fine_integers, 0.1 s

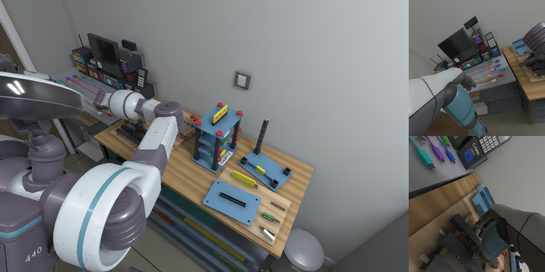R 747 156 36, -16 -44 -88, 95 -30 -3, 32, tips 21 32 153, 34 84 154, 9 84 154. L 599 550 242, -1 0 -100, -100 0 1, 119, tips 21 14 152, 30 -130 154, 6 -130 154. Base. Camera -126 -452 890, 72 16 -67, 26 -96 5
74683,15640,3575,22617,16742,-5867,3173,2104,3194,15332,3363,8433,15422,909,8380,15436,59935,54987,24241,22197,-22138,-118,11900,2138,1354,15193,2989,-12964,15358,576,-13016,15447,0,0,0

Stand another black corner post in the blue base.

74691,15629,3559,22616,16743,-5846,3015,2104,3393,15332,3363,8392,15425,909,8180,15436,59945,54970,24243,22197,-22138,-121,11900,2136,1351,15194,2990,-12958,15360,574,-13010,15448,10,-4,-1
